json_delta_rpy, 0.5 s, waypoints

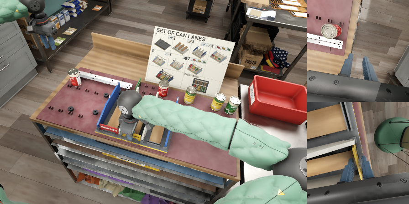R 545 -37 51, 0 0 -100, -97 -23 0, 20. L 687 532 195, 0 0 -100, -23 97 0, 26. Camera 190 -282 756, 60 27 -75, 48 -87 7

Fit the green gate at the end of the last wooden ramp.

{"right": {"position": {"x": 20.9, "y": -48.3, "z": 70.8}, "rotation": {"roll": 0.0, "pitch": -0.1, "yaw": 0.0}}, "left": {"position": {"x": 36.6, "y": -107.1, "z": -28.5}, "rotation": {"roll": 0.0, "pitch": 0.1, "yaw": -0.1}}}
